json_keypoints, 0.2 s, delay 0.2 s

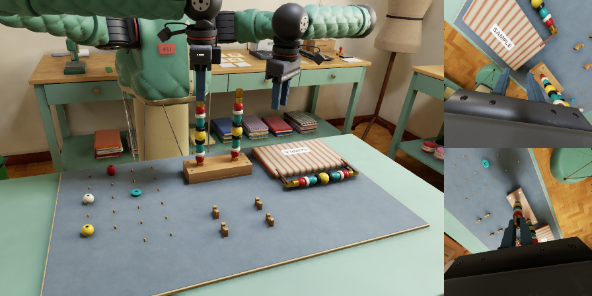R 720 -130 242, 0 0 -100, -92 39 0, 10. L 725 102 194, 0 0 -100, 48 -88 0, 34. Camera 1409 -410 500, -79 39 -48, 43 90 4
{"right": {"points": [720.4, -129.7, 362.1, 734.0, -135.5, 242.1, 706.4, -123.9, 242.2]}, "left": {"points": [725.2, 101.6, 314.2, 738.3, 77.8, 194.2, 712.4, 125.6, 194.2]}}

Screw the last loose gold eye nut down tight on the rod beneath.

{"right": {"points": [719.6, -129.1, 363.6, 744.2, -139.6, 243.6, 694.4, -118.7, 243.7]}, "left": {"points": [725.0, 101.7, 314.3, 738.1, 78.0, 194.3, 712.2, 125.8, 194.3]}}
